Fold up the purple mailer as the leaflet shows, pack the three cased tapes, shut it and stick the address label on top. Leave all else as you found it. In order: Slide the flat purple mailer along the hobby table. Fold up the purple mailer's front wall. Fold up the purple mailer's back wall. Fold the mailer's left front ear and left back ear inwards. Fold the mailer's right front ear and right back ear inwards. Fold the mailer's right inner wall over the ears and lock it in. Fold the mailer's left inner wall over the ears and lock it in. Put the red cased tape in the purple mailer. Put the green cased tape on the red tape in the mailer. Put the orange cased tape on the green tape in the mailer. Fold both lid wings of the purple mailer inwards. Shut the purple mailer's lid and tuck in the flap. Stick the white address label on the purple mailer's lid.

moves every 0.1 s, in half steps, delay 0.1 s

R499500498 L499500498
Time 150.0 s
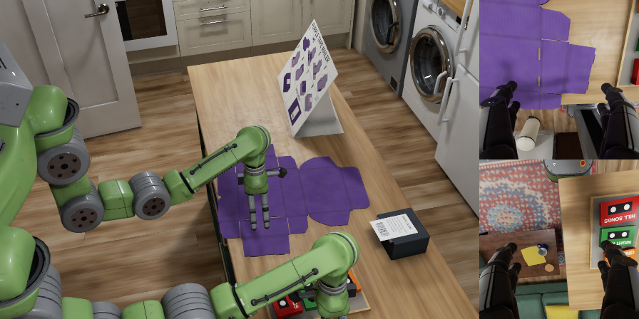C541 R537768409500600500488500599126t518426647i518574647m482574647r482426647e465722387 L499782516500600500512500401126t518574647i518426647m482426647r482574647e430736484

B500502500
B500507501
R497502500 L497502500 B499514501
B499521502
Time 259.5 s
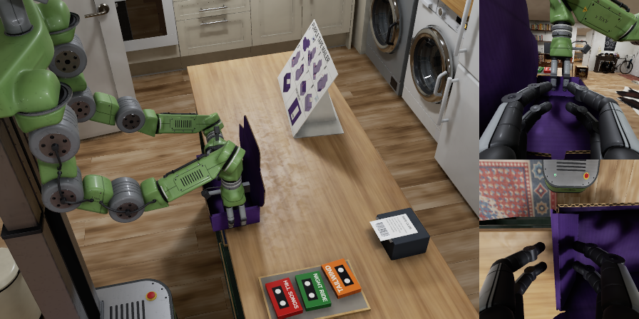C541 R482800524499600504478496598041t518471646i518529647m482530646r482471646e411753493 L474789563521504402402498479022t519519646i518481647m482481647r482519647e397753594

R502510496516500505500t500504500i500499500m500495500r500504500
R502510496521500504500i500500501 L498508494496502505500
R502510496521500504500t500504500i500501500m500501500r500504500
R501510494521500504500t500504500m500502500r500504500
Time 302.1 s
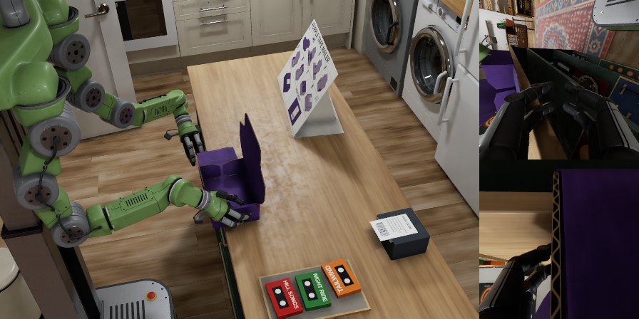C541 R489804528574565518476500597003t519492644i518511642m482510645r482491644e373761480 L445823617532553421480585549013t518515647i518486646m482486646r482515647e383758605

L502484473t500502500i500498501m500498501r500502500
L503476478
L502466483t500503500i500497500m500496500r500503500
L502460486m500496500
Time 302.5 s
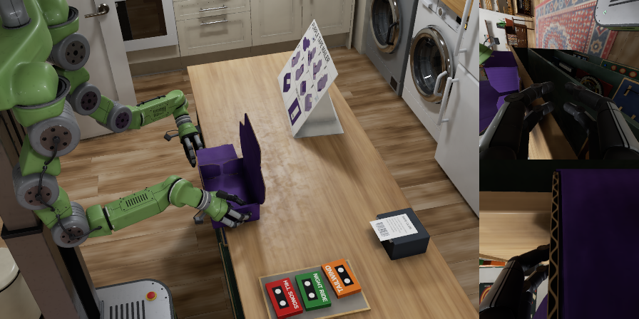C541 R489804528574565518476500597003t519492644i518511642m482510645r482491644e373761480 L446818613532553422480585549016t518516647i518484647m482485647r482516647e381759601

L505458486t500502500i500498500m500495500r500502500
L511454484498504501500t500503500i500497500m500494500r500503500
L518454484498508501500i500497500
L522454483497508500500t500504500i500495500m500493500r500505500
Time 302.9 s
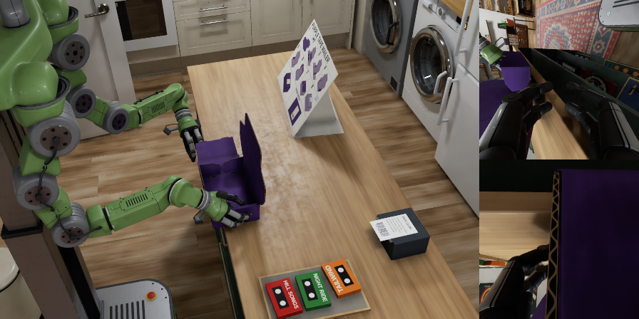C541 R489804528574565518476499597003t519492644i518511642m482509645r482491644e373761480 L448809611531553421481585549022t518519647i518481647m482480646r482519647e381757599

L524456482497508500500t500502500i500497500r500503500
L524460479499506498500t500504500i500495500m500492500r500505500
L524466479500504500500i500497500r500503500
L524472479500504500500t500505500i500494500m500493500r500505500
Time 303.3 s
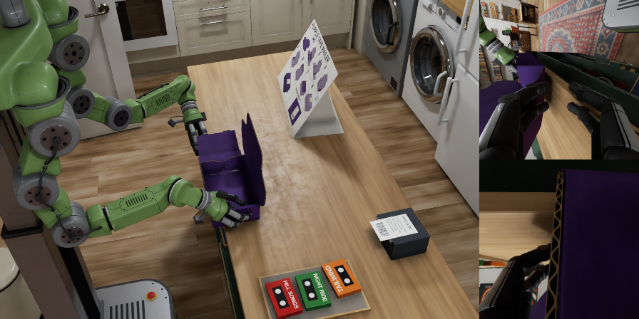C541 R489804528574565518477499597003t519493644i518511642m482508644r482490644e373761480 L453799607527552419484585549030t518523647i518477646m482473646r482523647e384754600

L525474476t500503500m500497500r500503500
Rt500523487r500538474 L525474476t500505500i500492500m500494500r500505500
L525476476500502500500t500503500m500497500r500503500
L523482470500504500500t500505500i500491500r500505500
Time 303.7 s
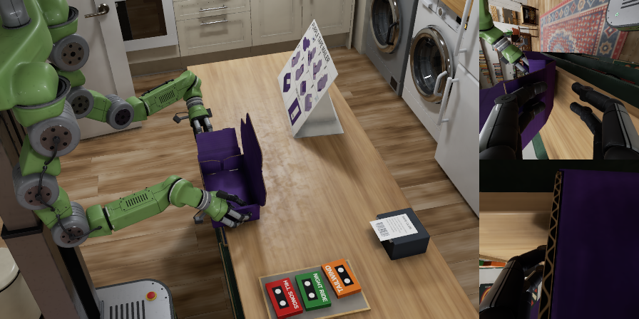C541 R489804528574565519477499597003t519493645i518511642m482508644r482490645e373761480 L459793603525552419484585550040t518528647i518472646m482468646r482528647e386752599

L521490462503504500500t500503500i500492500m500501500
L520496457504504502500t500504500i500491500m500498500r500505500
Rm500462472r500539472 L520496457504506502500m500499500
L520494457504506502500t500504500i500492500m500496500r500504500
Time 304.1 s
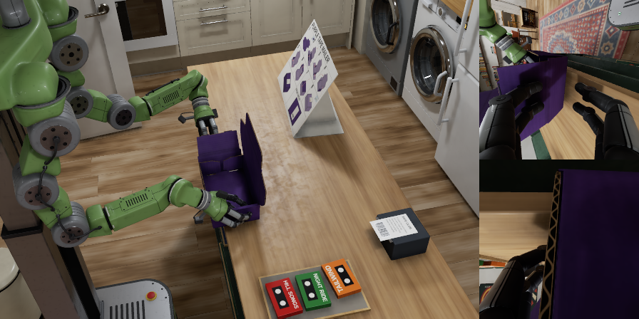C541 R489804528574565518476499597003t519492645i518511642m482509644r482490644e373761480 L463791596522554419486584552052t518533647i518465646m482467646r482533647e388752597

L520494457504504499500m500497500
L520496460506504501500t500505500i500492500m500495500r500504500
L517498462504504502500
L511498474503502500500t500502500
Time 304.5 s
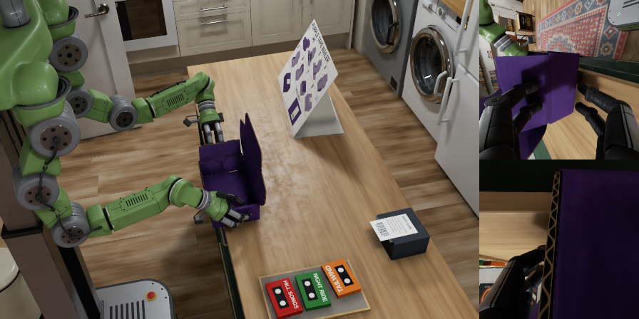C541 R489804528574565518476499597003t519492645i518511642m482509644r482490644e373761480 L467790589519557420487582555061t518536647i518460646m482464646r482536647e390752596

L503502488i500496501
Li500497501
Li500498501
L500502493t500498500i500500501m500501501r500499500
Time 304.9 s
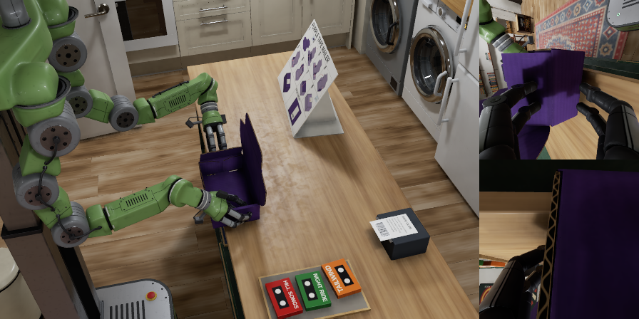C541 R489804528574565518476499597003t519492645i518511642m482508644r482490644e373761480 L469789586518557420487582556064t518538647i518458646m482462646r482538647e391752595

L502506483507500502500i500503500m500503500r500496499
L507508472514500502500t500490499i500513499m500513499r500486498
L506510468520500503500t500480495i500528494m500527493r500471492
L504512472525500506500t500476493i500532491m500529491r500468490
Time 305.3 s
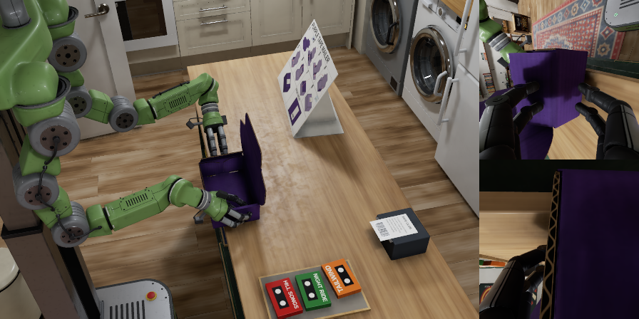C541 R489804528574565518476500597003t519492645i518511642m482509644r482490644e373761480 L470790583517562424487578561049t518532646i518467646m482472645r482530646e390752593

L503514478528500507500t500504501i500495502m500491502r500508502
L501514482528500507500t500511504i500486506m500483506r500515505
L501514482525500506500t500514504i500476508m500476507r500521506
L499512486521500504500t500503502i500485504m500486504r500507502
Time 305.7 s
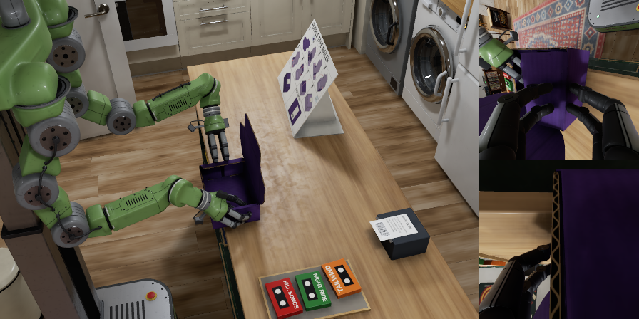C541 R489804527574565518476500597003t519492645i518511642m482510645r482491644e373761480 L470792580514576437483565575039t518528646i518473646m482476645r482527646e390752590

L498512491518502504500t500501500i500496500m500490502r500501500
Re510498500 L500510493518502504500i500503499m500494501e504506502
L500508493519500506500i500505499
L500508493519500506500t500499500i500504499m500502500r500498500
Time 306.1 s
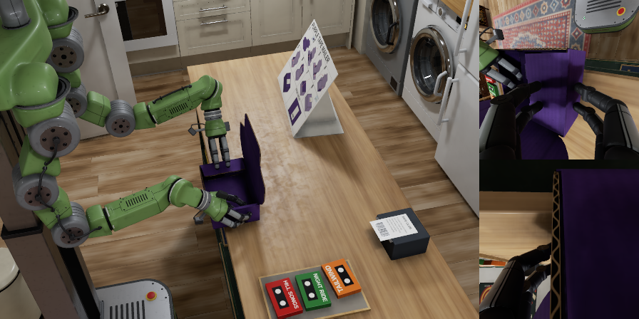C541 R489804527574565518476500597003t519492645i518511642m482510645r482491644e373761480 L471794579511584446483555582049t518530646i518465647m482464648r482531647e391753588

L501510494518500504500t500497500i500506499m500506499r500495499
L501510494520500503500t500489498i500517496m500518496r500484496
L501508494518500504500t500482495i500528492m500528492r500474492
L501508494517500502500t500489497i500517496m500517496r500484496
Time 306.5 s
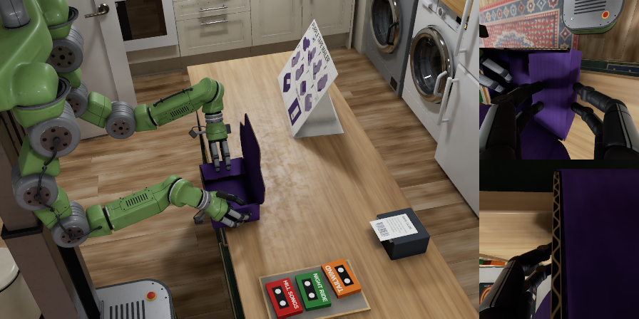C541 R489804527574565518476500597003t519492645i518511642m482510645r482491644e374761480 L471795579509591458481543588040t518527646i518470646m482470646r482526646e392753586

L501508492514500502500t500495499i500503500m500502500r500492499
L500508490514500502500t500499500i500496501m500496501r500498500
L500508490514500502500t500499500i500498501m500498501r500499500
L500512493515500504500t500500499i500501500m500501500r500499500
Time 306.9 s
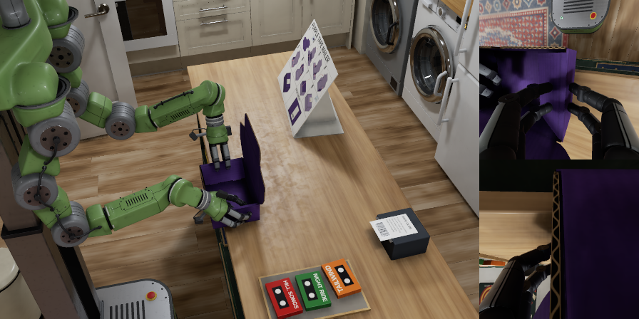C541 R489804527574565518476501597003t519492645i518511642m482510645r482491644e374761480 L471796579507595469480532593024t518522645i518481644m482481644r482521645e392752585

L500514493514502505500i500501499m500501499r500500499
L498514494512500503500t500502502i500495503m500495503r500503502
L499514496510500503500t500500501i500499502m500499502r500497500
L499514498510500503500t500496500i500504500m500505500r500492499
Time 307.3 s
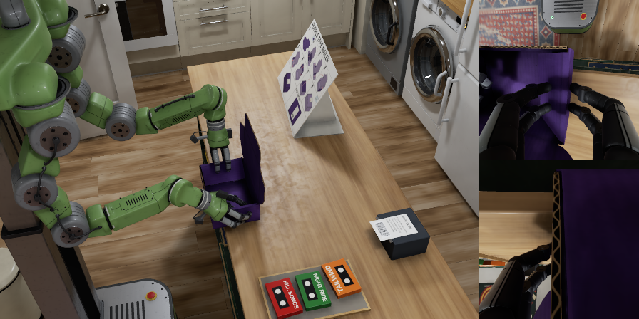C541 R489804527574565518476500597003t519492645i518511642m482510645r482491644e374761480 L471798579505598480479521596030t518524646i518477645m482477645r482524646e394752583

L497514500508500501500t500496499i500508498m500509498
L497512500507500502500r500494499
L499510498504500502500t500498499i500507498m500507498r500495499
Lt500497499i500507498m500507498r500494498
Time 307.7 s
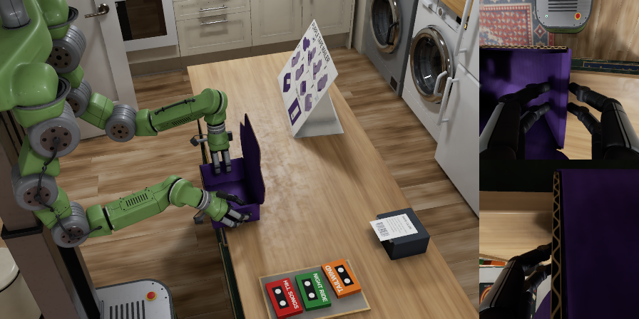C541 R489804527574565518476500597003t519492645i518511642m482510645r482491644e374761480 L471800579503599485479515597024t518521645i518480645m482480645r482520645e394752582

Lt500496499i500507498m500507498r500493498
Lt500496499i500507498m500508498r500492498
Rt499524485r500537473 Lt500498500i500504499m500505499r500495499
Lt500501500i500501500m500501499r500498500
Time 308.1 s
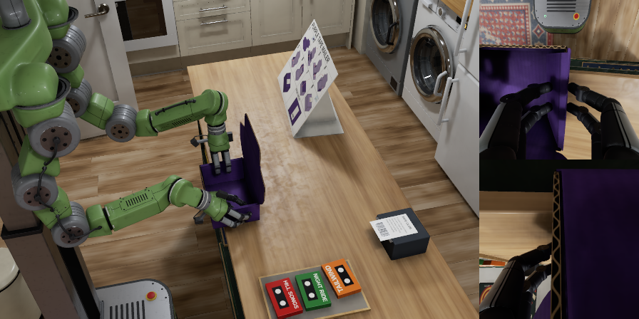C541 R489804527574565518476500597003t519492645i518511642m482510645r482491644e374761480 L471800579503599486479515597020t518519645i518483644m482483645r482519645e394752582

Lt500502501i500498501m500499500r500500501
Lm500499500r500501500
L497508500494500499500t500499500i500501500m500501500r500499500
L497512502492500499500t500500501i500497502m500497502r500501501
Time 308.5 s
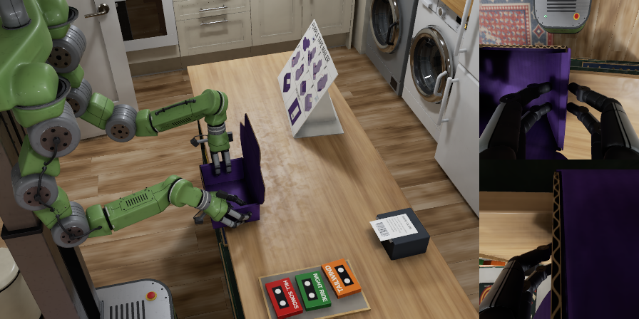C541 R489804527574565518476500597003t518492645i518511642m482510645r482491644e374761480 L471800579503599485479515597024t518522646i518481645m482481645r482521646e394753582

L498514504490500497500t500495499i500507499m500506499r500492498
L498512504489500498500t500488496i500519493m500519493r500480493
L496512505489500498500t500480491i500531485m500531485r500470485
L498510504488500497500t500480491i500530484m500530485r500470485
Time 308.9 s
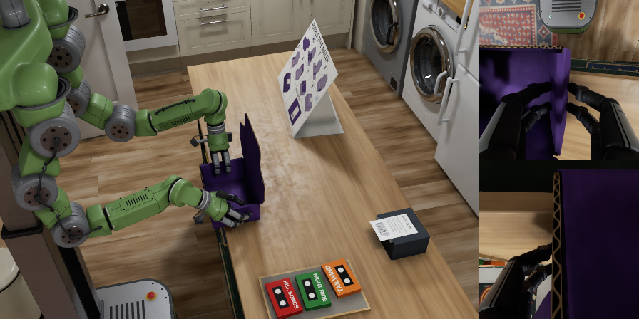C541 R489804528574565518476500597003t518492645i518511642m482510645r482491644e374761480 L470802580504597477479523595016t518517645i518484645m482484645r482516645e392753584

L500510503488500497500t500483492i500528485m500528486r500472486
L500512503488500497500t500480490i500533481m500533482r500468483
L498512504489500498500t500478489i500536478m500536478r500466481
L498512504489500498500t500478489i500538477m500538477r500466480
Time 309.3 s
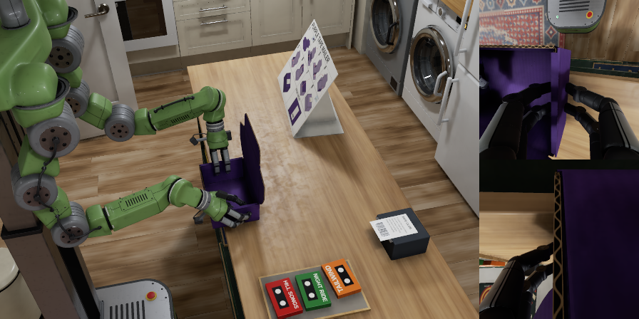C541 R489804528574565518476500597003t518492645i518511642m482510645r482491644e374761480 L470802581507595469480532592014t518514643i518484645m482484645r482514643e391754585

L498514504489500498500i500538476m500539476r500466480
L497514502489500498500i500539475m500539475
L498514501494500499500
L498514501501500502500
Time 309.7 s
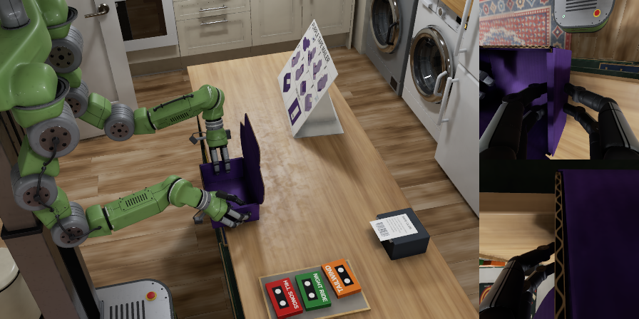C541 R489804528574565518476500597003t518492645i518511642m482510645r482491644e374761480 L470802581509592462480539590013t518513643i518483645m482483645r482513643e391754586

hold
L497516500504500502500t500481491i500540474m500540474r500467482
L497516500505500504500
L497516500505500504500
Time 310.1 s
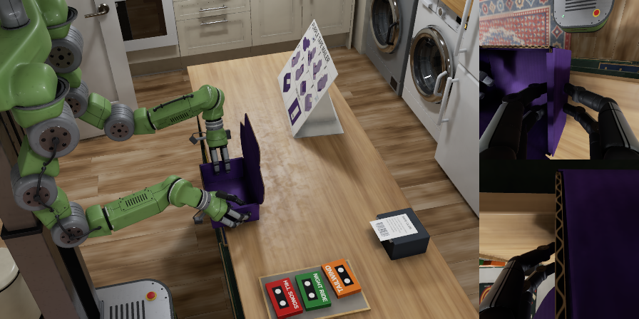C541 R489804528574565518476500597003t518492645i518511642m482510645r482491644e374761480 L470802581509593465480536591013t518513643i518483645m482483645r482513643e391754586

L497518500508500504500
L499520498511500504500
L499520498512500503500t500479488i500538476m500538476r500466479
R504504495 L497522500514500505500
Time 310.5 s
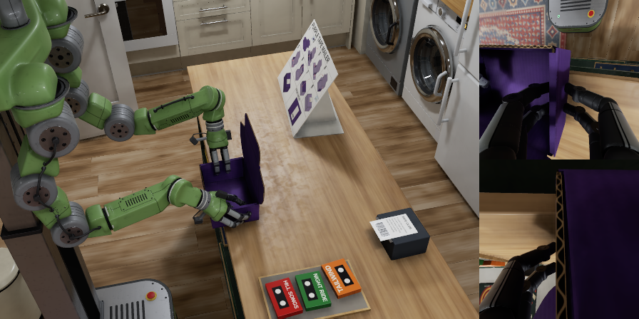C541 R489804528574565518476500597003t518492645i518511642m482510645r482491644e374761480 L470802581507595471480530593013t518513643i518484645m482484645r482513643e392754585

L497524500514500505500
L496524498512500506500
hold
L496524501
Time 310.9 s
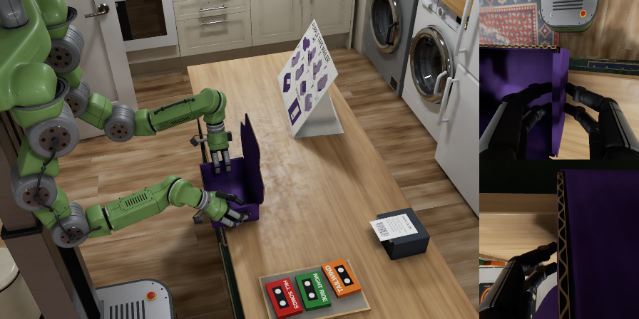C541 R489804528574565518476500597003t518492645i518511642m482510645r482491644e374761480 L470803581506597478480523595013t518514643i518485644m482484644r482514643e393754584

hold
hold
L496526501508500504500t500483492i500530484m500530484r500472485
L494526499514500505500t500488495i500524489m500524489r500478490
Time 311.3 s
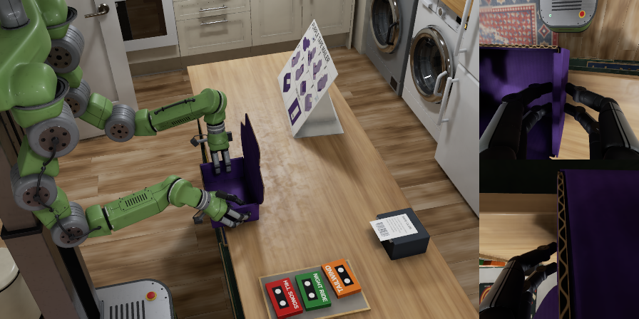C541 R489804528574565518476500597003t518492645i518511642m482510645r482491644e374761480 L471803581505598479480522595013t518514643i518485644m482484644r482513643e393753584

L494528499514500505500t500491497i500520493m500520493r500483493
L494530499512500506500t500493497i500516494m500516494r500486494
L494530499512500506500t500494498i500514496m500514496r500488495
Rt501523486r500537474 L494532499512500506500t500495499i500512497m500512497r500489496
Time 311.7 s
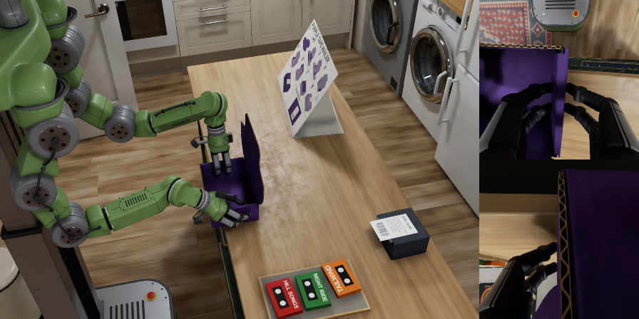C541 R489804528574565518476500597003t518492645i518511643m482510645r482491644e374761480 L471803581504599487479514597015t518516644i518485643m482484643r482515644e393753582

L493532500509500506500t500496499i500510498m500510498r500490497
Li500509498r500490497
L494530502t500496499i500509498m500509498r500491497
Lt500497499i500509498r500492497
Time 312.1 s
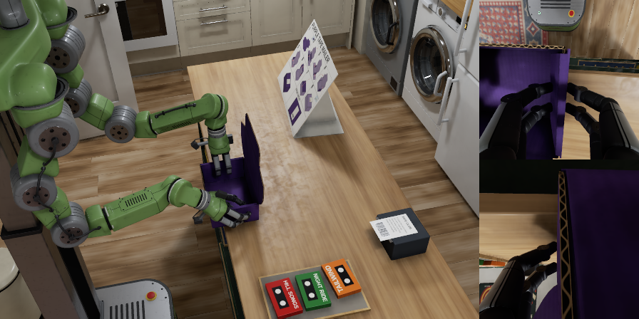C541 R489804528574565518476500597003t519492645i518511643m482510645r482491644e374761480 L471803581504600491479510597016t518516644i518484643m482484644r482515644e394753581

Lt500494498i500513496m500513496r500488496
L494520502498500504500t500484493i500526488m500527488r500475488
L494512502494500502500t500476487i500537479m500537479r500465479
L495506504493500500500m500538478r500465478
L497498502493500500500r500465479
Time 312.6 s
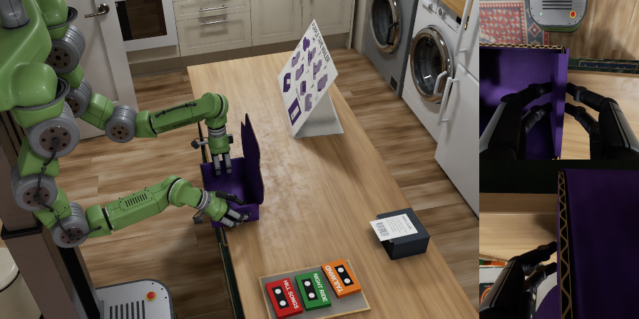C541 R489804528574565518476500597003t519492645i518511643m482510645r482491644e374761480 L471803581503599488479512597014t518515644i518484643m482484644r482514643e394753582

L497496500490500500500i500531482m500531482
L499494498489500498500t500482490i500528483m500527484r500469481
L498498501490500497500m500528483
L498500501490500497500
